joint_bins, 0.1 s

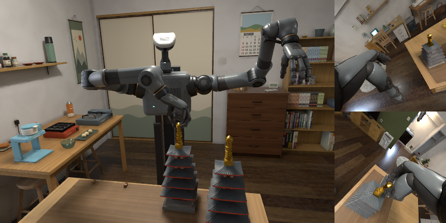R joints 95 52 -71 103 112 -58 -12, 530 59 376, -1 0 -100, 14 99 0, 16, tips 16 30 123, 25 63 124, 6 62 124, -13 41 61. L joints 28 92 16 94 90 -97 12, 497 503 545, 0 -1 -100, -100 0 0, 96, tips 17 13 122, 29 -106 123, 6 -107 125, -18 -107 121. Torso joints 693. Base. Camera 1400 44 681, -96 -3 -28, -2 100 -4

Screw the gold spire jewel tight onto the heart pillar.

148 132 103 141 105 142 183 3 128 127 129 128 129 128 128 129 129 128 128 128 129 129 126 128 128 128 128 255 128 128 128 128 128 128 128 128 128 128 128 128 128 128 128 128
